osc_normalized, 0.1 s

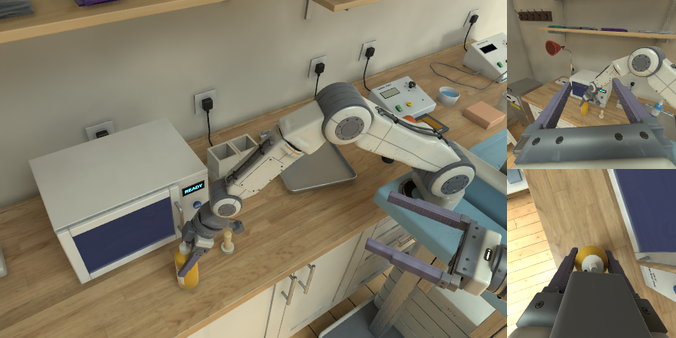R 832 -425 110, 40 -17 -90, -40 -92 -1, 52. L 643 -88 513, 40 -91 -7, -90 -41 16, 80. Camera 1011 72 937, -43 -57 -70, -83 56 6

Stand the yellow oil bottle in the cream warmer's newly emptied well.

[0.001, 0.001, 0.058, 0.000, 0.000, 0.000, -0.19, 0.000, 0.000, 0.000, 0.000, 0.000, 0.000, -1.00]
